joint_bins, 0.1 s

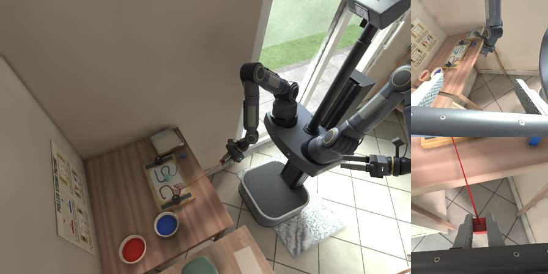R joints -16 58 7 112 56 -44 135, 522 -47 883, 65 -5 -76, -7 -100 0, 19. L joints 45 -23 -25 119 37 99 20, 215 316 1213, 56 -71 -44, -80 -32 -51, 110. Torso joints 576. Base. Camera 896 501 1891, -27 -58 -77, -91 41 2

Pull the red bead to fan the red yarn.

125 127 130 135 132 123 131 0 128 128 128 128 128 128 128 255 128 128 128 128
